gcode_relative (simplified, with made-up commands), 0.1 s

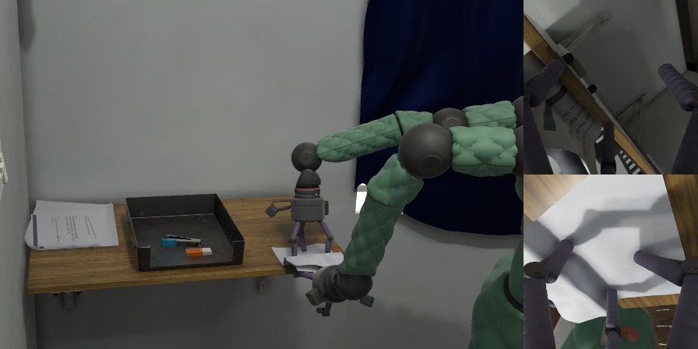R 586 103 857, -17 18 -97, 68 -69 -24, 85. L 534 158 813, 62 -63 -47, -33 33 -88, 102. Camera -119 1610 1591, 47 -83 -30, -86 -50 4

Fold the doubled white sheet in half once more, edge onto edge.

T1 G91 G1 X0.3 Y-0.8 Z-0.5 A-0.2 B-0.3 C-0.1 S82.7
